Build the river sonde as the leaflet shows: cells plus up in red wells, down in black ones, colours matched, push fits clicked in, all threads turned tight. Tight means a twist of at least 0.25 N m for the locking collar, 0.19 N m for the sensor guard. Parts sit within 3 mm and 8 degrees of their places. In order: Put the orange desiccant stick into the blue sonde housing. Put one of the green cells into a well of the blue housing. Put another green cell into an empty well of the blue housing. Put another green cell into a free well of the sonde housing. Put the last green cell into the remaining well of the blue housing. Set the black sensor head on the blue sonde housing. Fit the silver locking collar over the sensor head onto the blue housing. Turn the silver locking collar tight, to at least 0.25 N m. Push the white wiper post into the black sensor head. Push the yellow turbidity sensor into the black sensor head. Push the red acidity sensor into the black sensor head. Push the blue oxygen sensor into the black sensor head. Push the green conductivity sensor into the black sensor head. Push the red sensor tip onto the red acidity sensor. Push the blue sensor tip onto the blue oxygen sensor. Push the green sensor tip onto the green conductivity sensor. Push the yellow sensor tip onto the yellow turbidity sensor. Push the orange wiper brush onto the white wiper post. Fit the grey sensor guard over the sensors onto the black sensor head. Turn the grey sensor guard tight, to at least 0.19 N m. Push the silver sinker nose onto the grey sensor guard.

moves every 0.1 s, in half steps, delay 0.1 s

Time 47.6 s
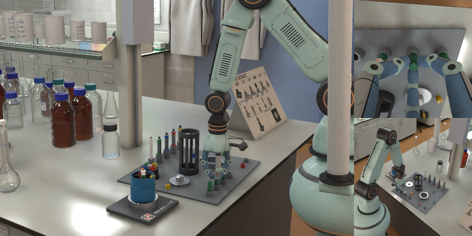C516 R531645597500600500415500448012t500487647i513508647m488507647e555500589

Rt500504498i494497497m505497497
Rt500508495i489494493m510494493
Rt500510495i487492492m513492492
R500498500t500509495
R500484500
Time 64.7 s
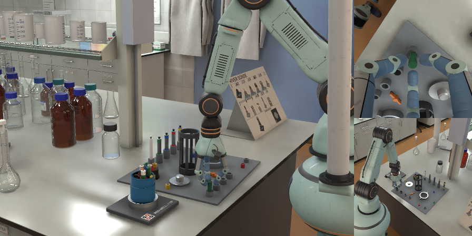C516 R524644585500600500406500534024t500480647i517510647m483510647e553500581

hold
Rt500505500i496498500m504498500
hold
Rt500505500i496497500m505498500
Rt500505500i495497500m505497500
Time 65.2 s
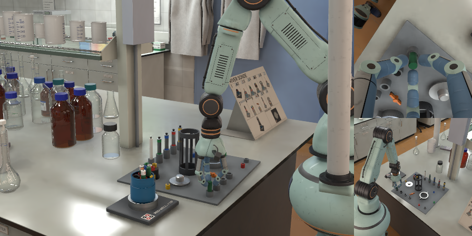C516 R524645585500600500406500534018t500484647i515509647m485508647e552500581

Rt500505500i495497500m505497500
Rt500503500i497499500m502498500
Rt500504497i494497496m506497496
Rt500508495i489494493m511494493
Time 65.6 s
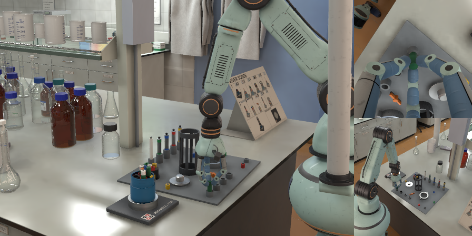C516 R524644585500600500406500534011t500487648i512507648m488507648e552500581

R500498500t500511494i486491491m515492491
R500484500i487492492m514492492
R500470500t500510495
R498454499
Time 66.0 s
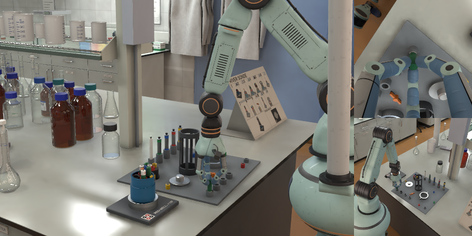C516 R524643585500600500406500534009t500488646i511506646m489506646e553499581

R494442498
R477430492500504500500
R458428485500508500500
R441428480501510498500
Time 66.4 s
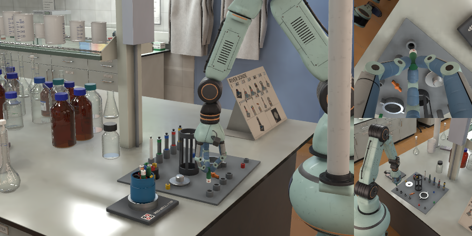C516 R522631584500600500406500535009t500488646i511506646m489506646e562492578

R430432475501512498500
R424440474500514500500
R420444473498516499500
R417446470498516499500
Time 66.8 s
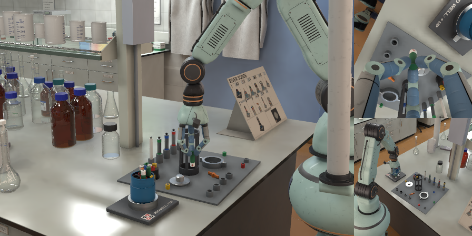C516 R508616579500600501410500543009t500488646i511506646m489506646e566489574

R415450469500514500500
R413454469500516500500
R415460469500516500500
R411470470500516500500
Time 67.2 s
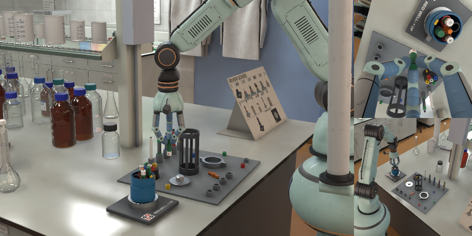C516 R490605572501600500416501554009t500488646i511506646m489506646e560493571

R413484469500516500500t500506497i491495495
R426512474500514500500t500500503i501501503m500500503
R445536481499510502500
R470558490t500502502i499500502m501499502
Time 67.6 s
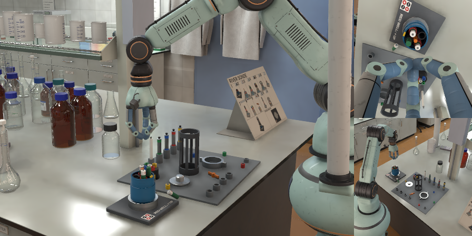C516 R472602565502600500423502563000t500492645i507503645m494503645e549502568

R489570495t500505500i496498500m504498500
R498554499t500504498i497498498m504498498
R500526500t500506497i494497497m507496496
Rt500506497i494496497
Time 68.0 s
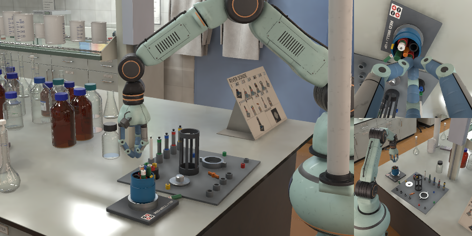C516 R468614564502600500424501565000t500493648i507504647m493504648e542509567

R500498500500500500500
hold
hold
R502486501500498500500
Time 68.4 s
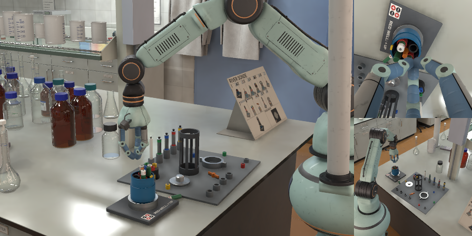C516 R468615564501600500424501565000t500493647i507504647m494504647e542509567

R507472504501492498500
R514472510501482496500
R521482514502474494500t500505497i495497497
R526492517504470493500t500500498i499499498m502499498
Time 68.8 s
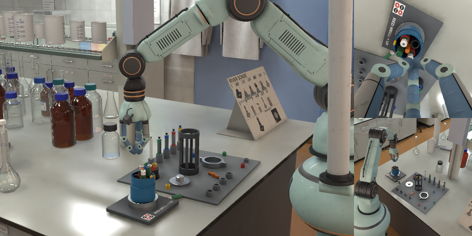C516 R469610565503600500420502559000t500493648i507504647m494504647e544507567

R528502518504468493500t500491499i506504499m493504499
R530510518503466490500t500486499i511506499m488507499
R530514518501464490500i510506500
R528516518501464490500
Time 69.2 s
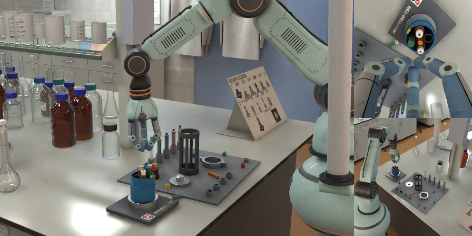C516 R476610569508600504408506539011t500485646i511506646m489507646e546505568

R530518518501466490500
R530520518501466490500
R528522518501466490500
R530526520499464489500
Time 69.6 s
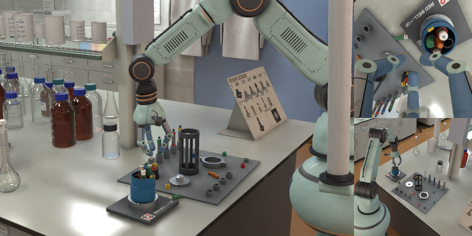C516 R482614573513599507402512513026t500479646i518510646m482511646e546505569

R530528520499466489500
R530528518499468489500
R529532516499466489500
R529536516497468489500
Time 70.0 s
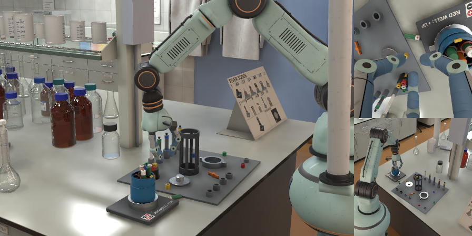C516 R489620578519598510403520487026t500479646i518510646m482511646e545506571

R528542518497468489500
R528552518497468489500
R527562515497472489500
R519572513498478491500
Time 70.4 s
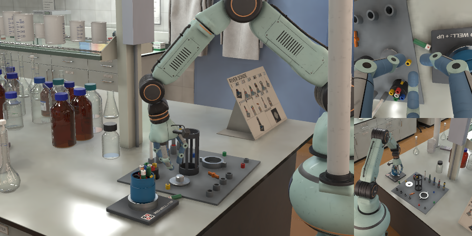C516 R495630581524596514411527463026t500479646i518510646m482511646e542509572

R514576508499484496500
R507560504499492498500
R502540501
R500520500
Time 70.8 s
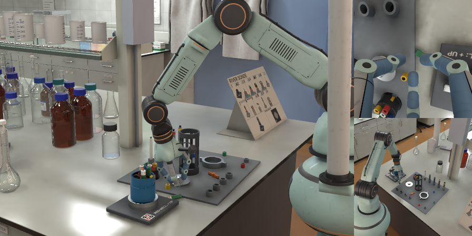C516 R498644583527595515418531452026t500479646i518510646m482511646e536517573

R500506500
hold
hold
R501508498
R502514499
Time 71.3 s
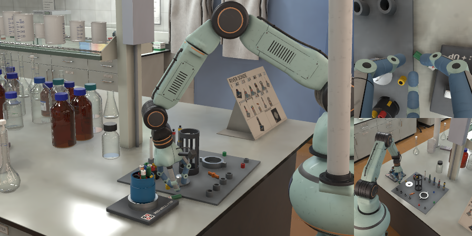C516 R498647583527595515418531452026t500479646i518510646m482511646e534519573

R502518499
R502518499
R500518500502498501500
R500518500
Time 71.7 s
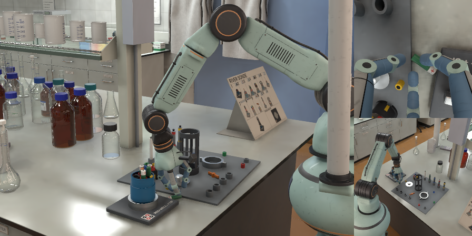C516 R499651583527595515418531452026t500479646i518510646m482511646e533521573

R500518500500500500500
R500516500
R500514500
R500510500
